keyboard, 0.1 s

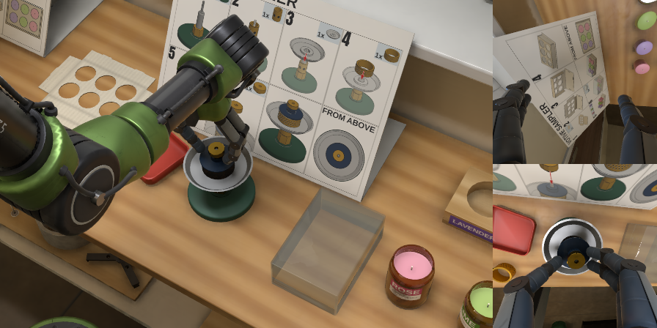R -96 1025 800, 10 99 -5, 93 -11 -35, 35, tips 0 -27 146, 12 25 146, -12 25 147. L -545 874 1200, 8 89 44, -79 33 -52, 126, tips 0 75 145, 12 -74 147, -12 -74 147. Base. Camera 1154, -4 80 60, 100 4 0

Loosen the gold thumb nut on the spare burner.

R> e13
